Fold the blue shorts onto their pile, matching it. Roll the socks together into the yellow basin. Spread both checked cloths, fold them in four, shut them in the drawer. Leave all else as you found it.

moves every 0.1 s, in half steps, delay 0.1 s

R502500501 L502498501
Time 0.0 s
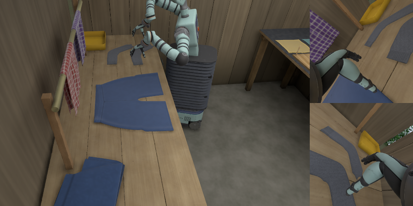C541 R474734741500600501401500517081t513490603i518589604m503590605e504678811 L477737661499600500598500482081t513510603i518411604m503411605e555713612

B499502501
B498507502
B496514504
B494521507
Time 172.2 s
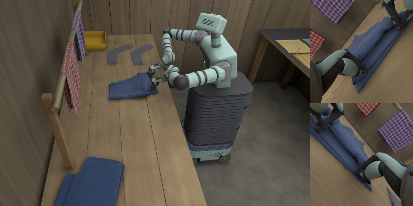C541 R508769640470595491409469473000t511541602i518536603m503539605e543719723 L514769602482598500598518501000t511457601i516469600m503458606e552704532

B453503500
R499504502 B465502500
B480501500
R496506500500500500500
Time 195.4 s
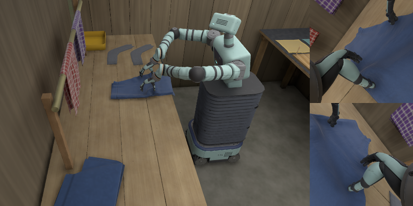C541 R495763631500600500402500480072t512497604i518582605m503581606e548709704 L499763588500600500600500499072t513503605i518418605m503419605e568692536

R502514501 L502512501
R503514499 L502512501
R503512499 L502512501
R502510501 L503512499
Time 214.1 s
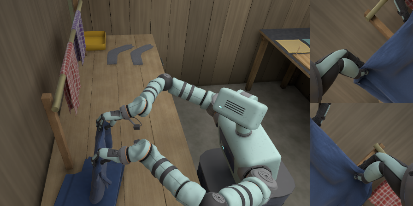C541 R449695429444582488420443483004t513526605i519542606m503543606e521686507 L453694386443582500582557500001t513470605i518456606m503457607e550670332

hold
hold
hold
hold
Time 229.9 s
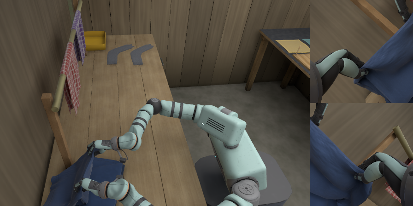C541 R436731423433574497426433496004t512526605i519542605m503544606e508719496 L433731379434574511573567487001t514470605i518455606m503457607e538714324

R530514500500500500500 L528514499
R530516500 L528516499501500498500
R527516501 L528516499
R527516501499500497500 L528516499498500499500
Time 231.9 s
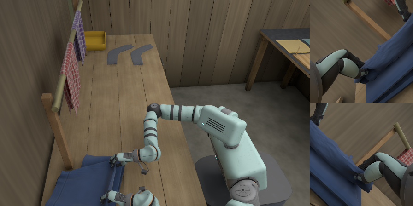C541 R459754423436577497424436496004t512526605i519542605m503544606e509733500 L457754379437577511575564487001t514470605i518455606m503457607e547726312

R506508501
hold
hold
Ri495473483
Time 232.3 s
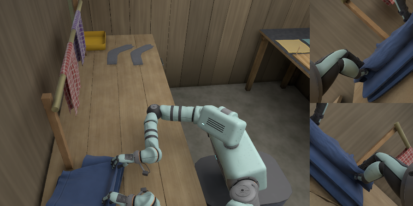C541 R460756423436577497423436496004t512526605i518542605m503543606e510734500 L458756379437577511575564487001t514470605i518456606m503457607e547727312

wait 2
Rt506539480 Lt504463479
Rt504529488i497483491m501493495 Lt502473487i498518490m501507494
R502498501t501507498i499504499m500508499 Lt500496497i500498498m500491499
Rt500490500i500518501m500518500 Lt499514500i500483499m500479500
Rt500487500i499520499m499515499 Lt499517500i499481499m500483499
Rt501485500i499519498m499514499 Lt499517500i499483499m500487499
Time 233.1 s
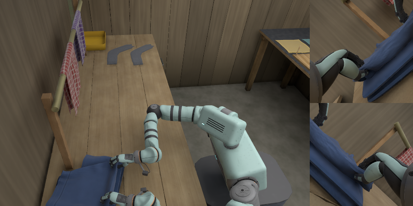C541 R460756423436577497424436496024t512520605i518557606m504558606e510734500 L458756379437577511575564487025t513479604i518442605m503440606e547727312

Rt500493500i499508499m500506500 Lt500507500i500493500m500496499
Rt500499500i500501500 Li500499500
Lt500499500i500502500
Rm500499500
R502498501 Lt500499500i500501500
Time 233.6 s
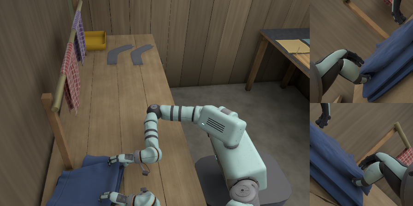C541 R460756423436577497424436496037t513515604i518564605m504564605e510734500 L458756379437577511575564487037t513485604i518436605m503436605e547727312

R502496501
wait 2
R503498499 L502498501
hold
R502498501
L503498499
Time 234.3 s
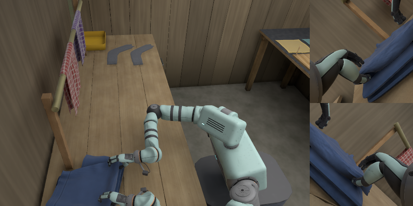C541 R460755423436577497424436496036t513515605i518564605m504564605e509733500 L458756379437577511575564487036t513485604i518436605m503436605e547727312

R502498501
R502496501 L502498501
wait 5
L500498500
hold
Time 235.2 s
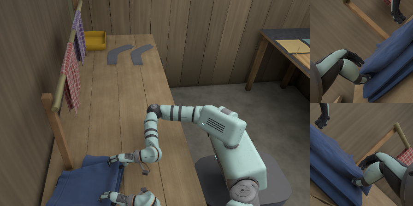C541 R460755423436577497424436496036t513515605i518564605m504564605e509733500 L458755379437577511575564487036t513485604i518436605m503436605e547727312

hold
L502500501
hold
R504500500
R511500501 L509498500
R518498501499500497500 L519498499499500497500
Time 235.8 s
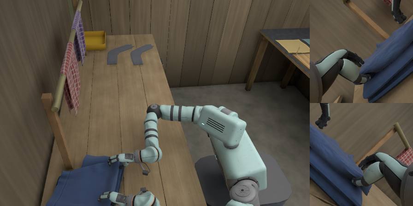C541 R461755423436577497424436496036t513515605i518564605m504564605e510734500 L458755379437577511575564487036t513485604i518436605m503436605e548727312

R526496498 L528498499
R533498498499500497500 L532496500499500497500
R535498499e500506496 L535496499
R533498498502500496500e499502493 L533494498500500496500
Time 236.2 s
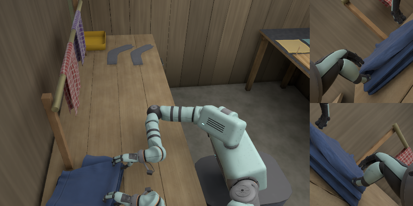C541 R467754422437578497422437496036t513515605i518564605m504564605e510735500 L464755378438578510577563487036t513485604i518436605m503436605e551726309

R531494497501500494500 L532494500499500493500
R530492499501500489500 L530490499499500490500
R530486499501500487500 L530484500498500487500
R530478500501500487500 L530478500497500485500
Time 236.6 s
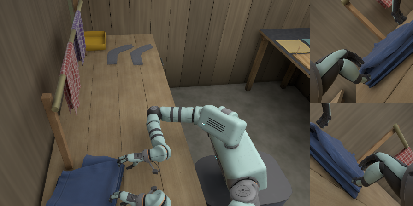C541 R474753422443582497418443496036t513515605i518564605m504564605e510736498 L471753378444582510581557487036t513485604i518436605m503436605e553721307

R526474498502500485500 L527474501497502485500
R522472498500502484500 L522472501497500485500e507458499
R516472500500502484500 L516472500497500485500
R513472501502500485500 L512470500497500485500
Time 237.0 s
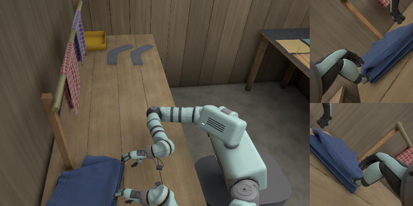C541 R478747421453588498412453496036t513515605i518564605m504564605e509733496 L476747377454588508587547485036t513485604i518436605m503436605e555713307

R512470500502500485500 L511470501497500485500
R509470500501500487500 L510470503499500486500
R507468499501500487500 L508470502499500486500
R507468499502500485500 L506468501497502485500
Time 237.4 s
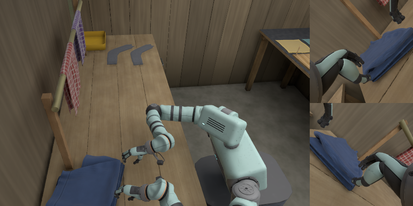C541 R480741421463593499407463496036t513515605i518564605m504564605e508727495 L478741378464593506592537485036t513485604i518436605m503436605e555707308

R506466501500500484500 L507466499497500485500
R506466501499500486500 L506466501499500486500
R506464501501500487500 L504464502499500486500
R504462500502500485500 L504462502496500486500
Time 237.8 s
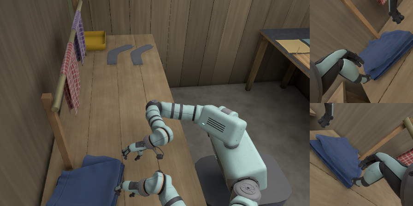C541 R482734421474597499403474496036t513515605i518564605m504564605e508719494 L479734377475597505595526484036t513485604i518436605m503436605e555701310

R502462501502500485500 L504462502496500486500
R502464501501500487500 L504462502499500486500
R502470501499500490500 L502468501500500488500
R502476501499500493500 L502478501498500492500
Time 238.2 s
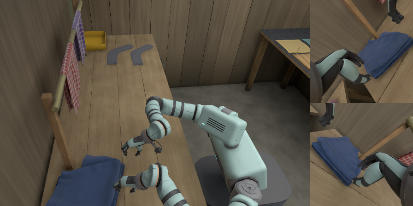C541 R482726421484599499401484496036t513515605i518564605m504564605e509712493 L479726377485599503597516484036t513485604i518436605m503436605e554697313

R502486501 L502488501
hold
hold
hold
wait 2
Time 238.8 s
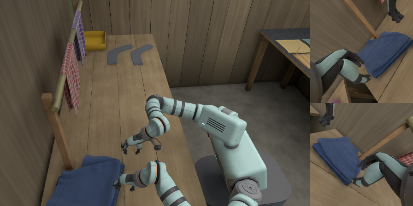C541 R482724421486599499401486496036t513515605i518564605m504564605e509710493 L479725377486599502598514484036t513485604i518436605m503436605e553696314

R502502501
hold
hold
hold
B500497500
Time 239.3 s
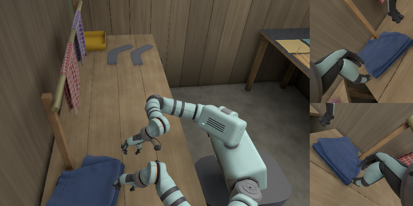C541 R482725421486599499401486496036t513515605i518564605m504564605e509710493 L479725377486599502598514484036t513485604i518436605m503436605e553696314

B500487500
B500474500
B500462500
B499451500
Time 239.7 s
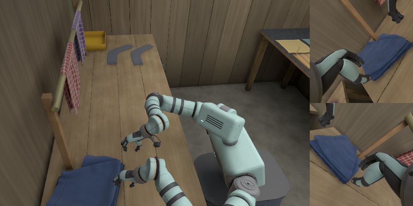C541 R481725431486599500401486496036t513515605i518564605m504564605e508711503 L478725387486599503598514484036t513485604i518436605m503436605e552696324

B499444501
B499440501
B500440500
B500442500
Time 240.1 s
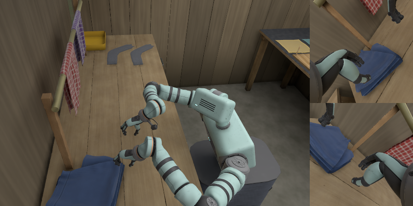C541 R478725457486599499401486496036t513515605i518564605m504564605e504710528 L475725413486599502598514484036t513485604i518436605m503436605e549696349

B500448500
B499457500
B499469500
B500482500
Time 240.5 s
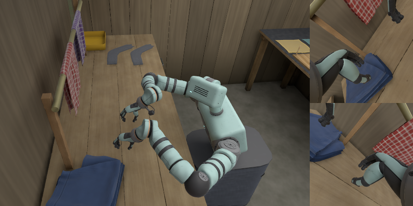C541 R475725477486599499401486496036t513515605i518564605m504564605e502711547 L473725433486599502598514484036t513485604i518436605m503436605e547696368

hold
hold
hold
hold
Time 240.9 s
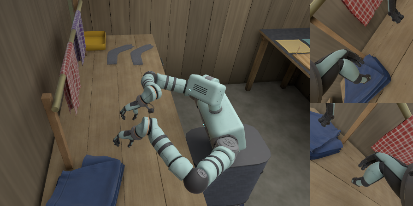C541 R475725477486599499401486495036t513515605i518564605m504564605e502711549 L472725433486599502598514484036t513485604i518436605m503436605e546696370

hold
hold
hold
hold
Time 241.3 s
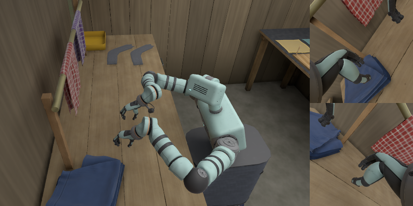C541 R475725477486599499401486496036t513515605i518564605m504564605e502711549 L472725433486599502598514484036t513485604i518436605m503436605e546696370

hold
R495502502498496504500
R483508502498490508500
R473512503498486512500
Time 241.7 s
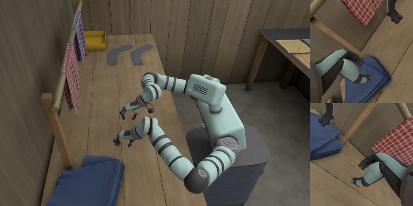C541 R473725477483599498402483492036t513515605i518564605m504564605e501715549 L472725433486599502598514484036t513485604i518436605m503436605e546696370

R466516504497482514500
R463518505496480516500
R463520505495480518500
R463520505497480519500
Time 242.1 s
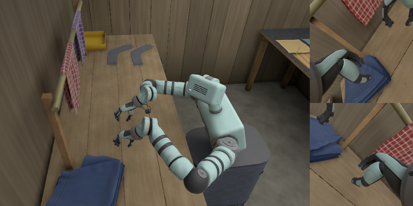C541 R464729478473596492406472479036t513515605i518564605m504564605e501730552 L472725433486599502598514484036t513485604i518436605m503436605e546696370

R462520502498480517500
R463522500496480516500
R464524499495480518500
R464524499493480517500
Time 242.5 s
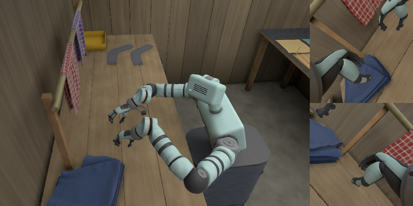C541 R455734477463592484415460466036t513515605i518564605m504564605e503740556 L472725433486599502598514484036t513485604i518436605m503436605e546696370

R463522498491480516500
R463524496489480517500
R465526497487480516500
R465528497488482514500
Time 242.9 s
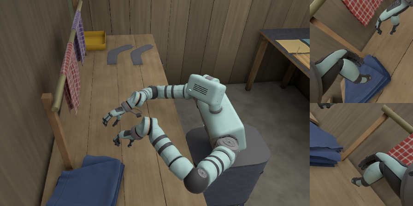C541 R446739476456585472426448457036t513515605i518564605m504564605e507748561 L472725433486599502598514484036t513485604i518436605m503436605e546696370

R463528496490482515500
R464528494489480517500
R466530495487480516500
R464532494488480514500
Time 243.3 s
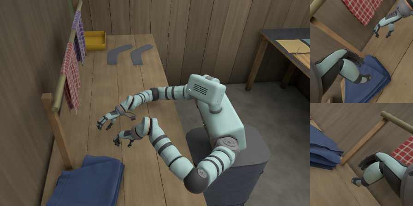C541 R438746475452577459439437452036t513515605i518564605m504564605e509753563 L472725433486599502598514484036t513485604i518436605m503436605e546696370

R464532494488480514500
R465532492487480516500
R468532492487482516500
R475526491491484511500
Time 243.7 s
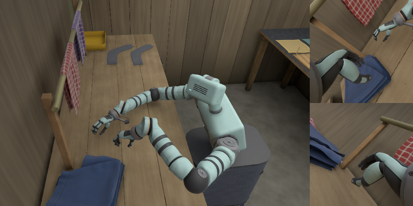C541 R430753473451568445454427450036t513515605i518564605m504564605e509751563 L472725433486599502598514484036t513485604i518436605m503436605e546696370

R481518497493490508500
R489506503495496504500
R498500504
R502498501
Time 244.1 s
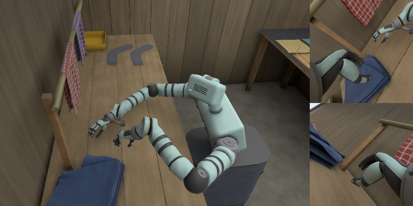C541 R427755472452564441459423450036t513515605i518564605m504564605e506743564 L472725433486599502598514484036t513485604i518436605m503436605e546696370

hold
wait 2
R505498498
hold
hold
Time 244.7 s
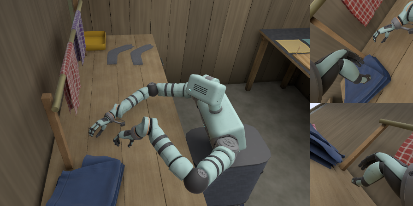C541 R427755472452565441459424450036t513515605i518564605m504564605e506743564 L472725433486599502598514484036t513485604i518436605m503436605e546696370

hold
R504490500499500502500e502496496 L504492500
R507470499e505468496 L506474501499500502500e501492503
R507452499e508430493 L508454502e502482505
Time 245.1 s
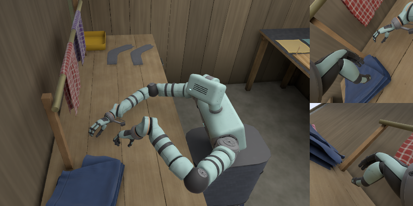C541 R427752472451564440459423451036t513515605i518564605m504564605e507741564 L472722433486599502598514484036t513485604i518436605m503436605e547695370

R506442501501502503500e508412490 L506446501e502474508
R504446500e508406486 L503450499e502470508
R503462499500500500500e508418482 L500462500e502474508
R500476500e512446479 L497474501e502478508
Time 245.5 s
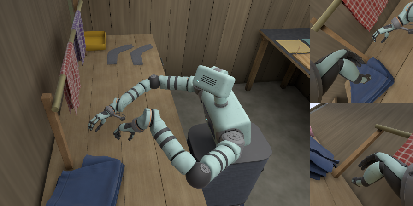C541 R427741472450563441460423451036t513515605i518564605m504564605e509722561 L473711433486599502598514484036t513485604i518436605m503436605e548688372

R500490500499500497500e514464475 L496488500e502484505
R502502501e508484482 L498502499501500498500e498500504
R503506499501500498500e502500492 L500506500
hold
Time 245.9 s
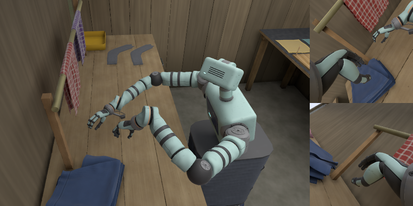C541 R428740472451564441459423451036t513515605i518564605m504564605e511718558 L473710433487599502598513484036t513485604i518436605m503436605e548687372

hold
hold
R512492495505504496500 L507500488500504500500
R518494487508506490500 L507508472498508499500
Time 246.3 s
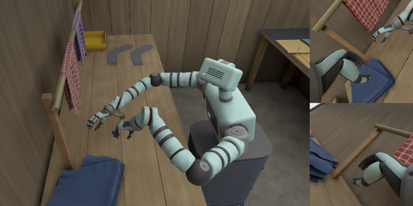C541 R428740472452566442457425450036t513515605i518564605m504564605e511718558 L472710432487599503598513483036t513485604i518436605m503436605e548687372

R528492479513508484500 L509516455498512499500
R535490474516512479500 L511522442499516497500
R538488473517514477500 L512522438499518497500
R538488473519514478500 L512522438497518496500
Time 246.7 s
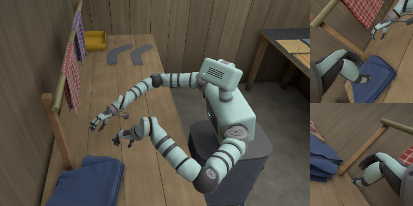C541 R434739467458578454443437447036t513515605i518564605m504564605e511721558 L474715420489599503595511472036t513485604i518436605m503436605e555691365

R537490475519514478500 L512522438497518496500
R537490475517514477500 L511524440498518495500
R536490472520512477500 L510524437498518495500
R536490472520512477500 L510522437497518496500
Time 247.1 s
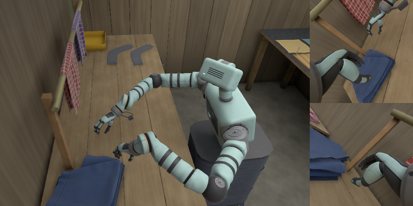C541 R442737461468590469428456446036t513515605i518564605m504564605e509715552 L476720406493600502591507459036t513485604i518436605m503436605e562695360

R538490473517514477500 L511522440497520496500
R537490475519514478500 L511522440497520496500
R535490474520514477500 L511522440497518496500
R535490474518514476500 L512522438499518497500
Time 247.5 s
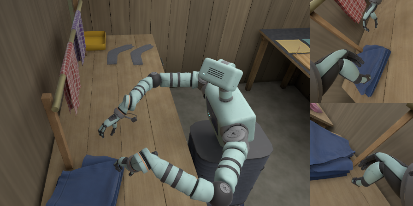C541 R450736455482597485417477450036t513515605i518564605m504564605e508708542 L478725393496600502584504446036t513485604i518436605m503436605e566698357

R535490474517514477500 L512524438497518496500
R534492475518512480500 L510524441497516496500
R527492481514510483500 L507518454496514498500
R521494487509508487500 L507512467498510499500
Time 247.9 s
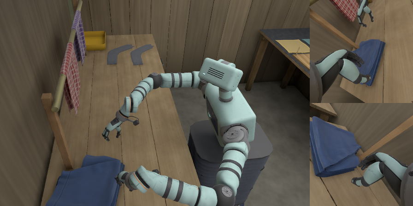C541 R457734450497600498410496456036t513515605i518564605m504564605e508702530 L480731380499600501577501436036t513485604i518436605m503436605e568701356

R512496495506504494500 L504506484
L504500497498502499500
L503498504
R501500503500500500500
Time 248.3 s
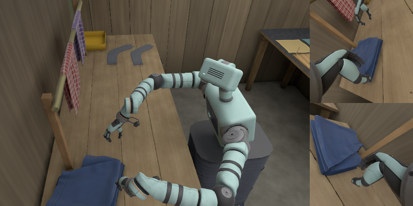C541 R459734449500600500409500458036t513515605i518564605m504564605e509700528 L480731377500600500575501434036t513485604i518436605m503436605e568701356

R502500501
hold
hold
R500498504
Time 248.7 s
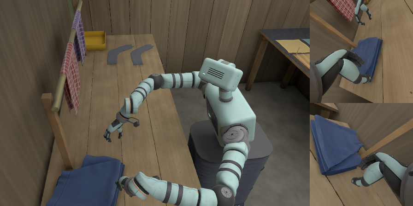C541 R459734449500600500409500458036t513515605i518564605m504564605e509700528 L480731377500600500575500434036t513485604i518436605m503436605e568701356

L501498503
hold
R503500504
hold
hold
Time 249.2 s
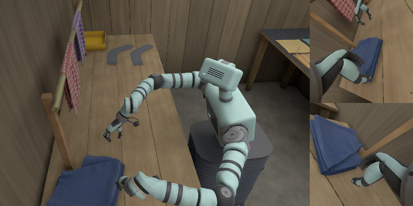C541 R458734450500600500409500458036t513515605i518564605m504564605e509701528 L480731378500600500575500434036t513485604i518436605m503436605e567701356

B500499499
B502495497
B504489494
B505483491
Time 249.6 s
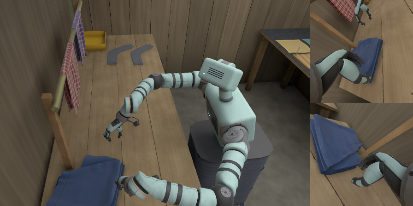C541 R458734452500600501409500458036t513515605i518564605m504564605e508701531 L479731379499600500575501434036t513485604i518436605m503436605e565701359

B506478488
B508473486
B510468483
B512463480
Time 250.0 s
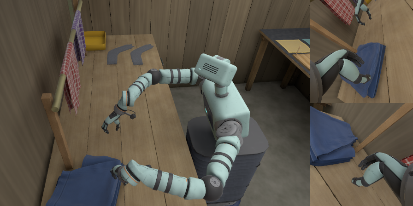C541 R452734468500600500407500462036t513515605i518564605m504564605e505701547 L470731395499600500572501431036t513485604i518436605m503436605e555701372

B513458477
B514453474
R503498504 B515449472
B515446471
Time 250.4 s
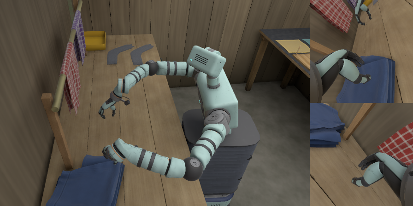C541 R443734499500600500405500469036t513515605i518564605m504564605e502701575 L456732425500600500567500426036t513485604i518436605m503436605e538701397

B516442469
B518439467
B519437465
B519434464
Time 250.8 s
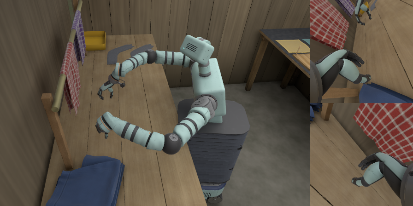C541 R435734541500600500402500478036t513515605i518564605m504564605e500701611 L440731466500600500559500419036t513485604i518436605m503436605e518701431

B519432463
B519431463
B520431462
B520430462
